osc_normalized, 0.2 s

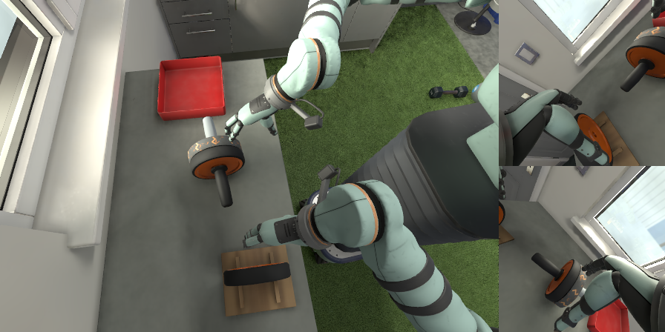R 535 -166 1067, 0 0 -100, 100 -9 0, 81, tips 13 -10 103, 18 89 104, 3 90 105. L 542 54 1051, 0 0 -100, -100 0 0, 81, tips 13 10 103, 18 -89 104, 3 -89 105. Base. Camera 593 94 1521, -7 -38 -92, -98 20 -1

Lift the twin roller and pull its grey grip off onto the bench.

[0.000, 0.000, 0.000, 0.000, 0.000, 0.000, -1.00, 0.000, 0.000, 0.000, 0.000, 0.000, 0.000, 0.000, 0.000, 0.000, -0.002, -0.002, 0.001, 0.000, 0.000, 0.000, -1.00, 0.000, 0.000, 0.000, 0.000, 0.000, 0.000, 0.000, 0.000, 0.000, 0.216, -0.266, 0.012]
